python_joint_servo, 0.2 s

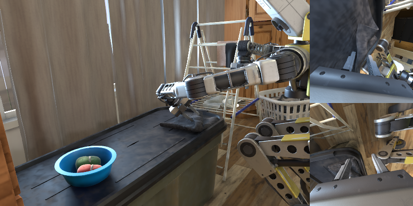R joints 86 45 -75 130 -84 90 -5, 319 -96 606, 0 21 -98, -100 0 0, 61. L joints 76 36 -91 63 129 -88 -23, 458 148 488, -45 -55 -70, -53 -47 71, 35. Torso joints 9. Camera -188 1173 917, 64 -72 -28, -76 -64 -7
right.servo_j([1.498, 0.780, -1.306, 2.262, -1.457, 1.562, -0.080])
right.gripper.move(0.061)
left.servo_j([1.333, 0.620, -1.595, 1.102, 2.248, -1.540, -0.409])
left.gripper.move(0.035)
torso.move(0.009)

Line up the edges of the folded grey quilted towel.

left.servo_j([1.331, 0.617, -1.592, 1.125, 2.244, -1.523, -0.388])
